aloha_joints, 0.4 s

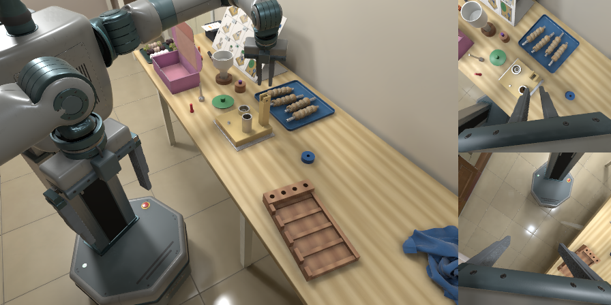R joints 111 39 -86 116 -68 98 -101, 496 -164 397, 0 0 -100, 0 100 0, 128. L joints 101 79 -94 121 89 -107 -27, 433 514 273, -8 22 -97, 93 38 1, 26. Torso joints 737. Base. Camera 857 -304 872, -41 56 -72, 83 56 -3
[1.771, 1.386, -1.638, 2.116, 1.550, -1.874, -0.471, 0.20, 1.934, 0.684, -1.506, 2.027, -1.186, 1.705, -1.762, 1.00, 0.737, 0.000, 0.000, 0.000]

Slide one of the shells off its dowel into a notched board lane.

[1.694, 1.709, -1.666, 2.253, 1.258, -1.748, -1.137, 0.20, 1.934, 0.684, -1.506, 2.026, -1.186, 1.706, -1.763, 1.00, 0.737, 0.000, 0.000, 0.000]
